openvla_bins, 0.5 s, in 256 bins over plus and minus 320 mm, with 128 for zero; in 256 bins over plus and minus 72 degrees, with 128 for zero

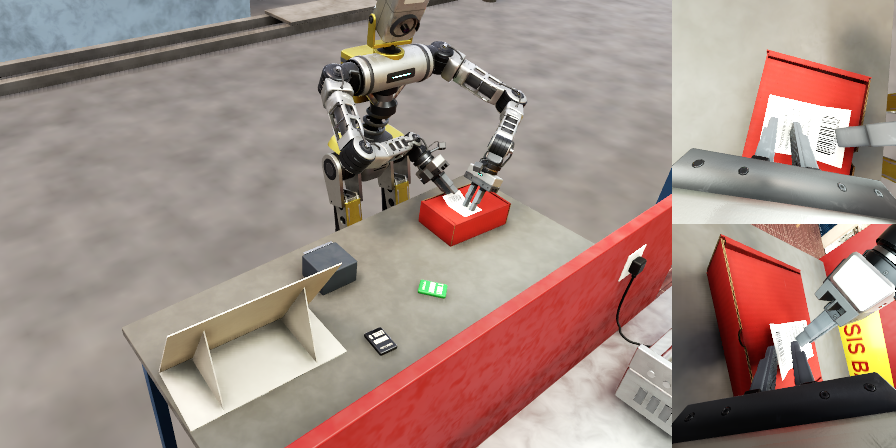R 379 -107 1878, 66 75 3, 38 -30 -88, 20. L 430 -61 1837, -37 87 33, -55 -49 67, 19. Base. Camera 1117, 3 -81 -59

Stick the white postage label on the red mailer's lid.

113 120 123 137 123 140 47 127 125 127 129 127 129 44 128 128 128
